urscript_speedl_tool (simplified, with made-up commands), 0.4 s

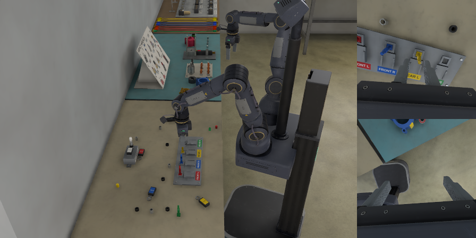R 290 931 2036, 0 100 0, 43 0 90, 110. L -14 1095 1397, 0 100 0, -9 0 100, 29. Base. Camera 1177, -2 57 82, 100 3 0

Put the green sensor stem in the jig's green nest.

right: speedl(in_tool([-0.001, 0.000, 0.000, 0.00, 0.00, 0.00]), a=5)
right: rq_move(0)
left: speedl(in_tool([0.031, -0.196, -0.058, 0.00, 0.00, 0.02]), a=5)
left: rq_move(187)
set_base([0.000, 0.000, 0.000])
